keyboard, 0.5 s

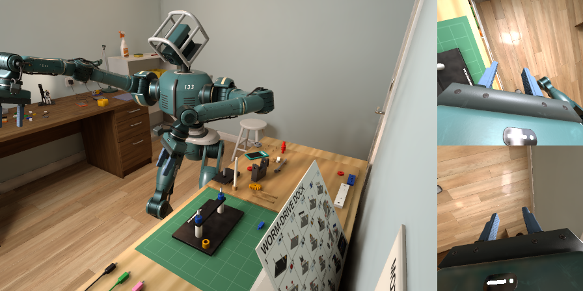R -723 343 874, -14 96 -23, -50 -27 -82, 50. L -187 476 819, -42 89 -17, -48 -6 87, 52. Base. Camera 637, 1 42 91, 100 -3 0

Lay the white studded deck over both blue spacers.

L> d127 f5 w3 i2 q4 l3
